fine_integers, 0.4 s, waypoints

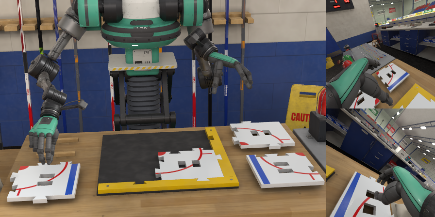R 609 -319 105, 33 -6 -94, 93 -15 34, 27, tips 14 26 124, 23 67 125, 6 68 125, -10 40 66, -21 39 60. L 463 283 265, 48 7 -88, -29 -93 -23, 96, tips 15 12 123, 21 -106 124, 4 -106 125, -13 -107 122, -28 -104 102. Base. Camera 1963 -50 785, -93 6 -36, 8 100 -2
60907,-31854,10484,21772,18541,3221,2657,1441,2578,12419,2349,6699,12525,592,6770,12496,-967,4015,6627,-2101,3876,5973,46350,28259,26505,-28531,5192,-7075,9600,1508,1199,12309,2109,-10567,12423,398,-10621,12530,-1254,-10690,12154,-2811,-10440,10220,0,0,0

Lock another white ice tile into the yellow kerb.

60232,-33587,6184,21870,22025,450,2640,1468,2599,12422,2347,6705,12524,638,6757,12491,-973,4037,6550,-2075,3868,5975,44822,40090,19217,-28622,-16,-6688,9600,1504,1195,12310,2112,-10562,12425,398,-10616,12531,-1257,-10692,12153,-2813,-10436,10223,-3,9,-1
